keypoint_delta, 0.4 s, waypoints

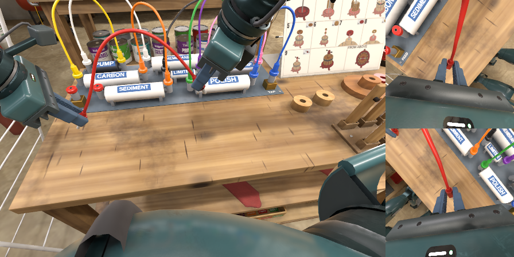R 15 203 313, -39 88 27, 33 -14 93, 16. L -236 259 268, 27 90 33, 56 13 -82, 16. Base. Head -20 48. Camera 382, 0 74 67, 100 0 0

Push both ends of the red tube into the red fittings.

R420519506460447570460453535 L457512506517464567528468535 B500500500
